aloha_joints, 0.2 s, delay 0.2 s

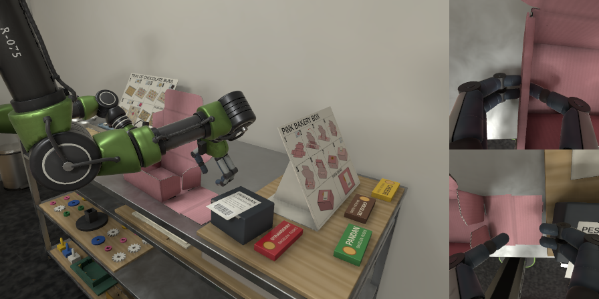R joints 16 4 98 50 -104 81, 508 -231 103, 16 14 -98, 4 -99 -13, 44, tips 0 -31 130, 12 30 131, -12 30 131. L joints -4 -5 99 42 -76 82, 501 118 45, 33 -3 -94, -1 -100 3, 5, tips 0 11 129, 12 -11 130, -12 -11 130. Torso joints 716. Base. Camera -11 -745 463, 69 63 -35, 68 -73 2
[-0.073, -0.091, 1.725, 0.730, -1.321, 1.438, 0.04, 0.000, 0.011, 0.129, 0.012, -0.011, 0.130, -0.012, -0.011, 0.130, 0.276, 0.074, 1.712, 0.872, -1.820, 1.411, 0.35, 0.000, -0.031, 0.130, 0.012, 0.030, 0.131, -0.012, 0.030, 0.131, 0.716, 0.000, 0.000, 0.000]

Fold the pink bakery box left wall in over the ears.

[0.049, -0.065, 1.739, 0.716, -1.451, 1.423, 0.00, 0.000, 0.004, 0.124, 0.012, -0.006, 0.127, -0.012, -0.006, 0.128, 0.276, 0.074, 1.712, 0.872, -1.820, 1.411, 0.35, 0.000, -0.032, 0.130, 0.012, 0.030, 0.131, -0.012, 0.030, 0.131, 0.716, 0.000, 0.000, 0.000]
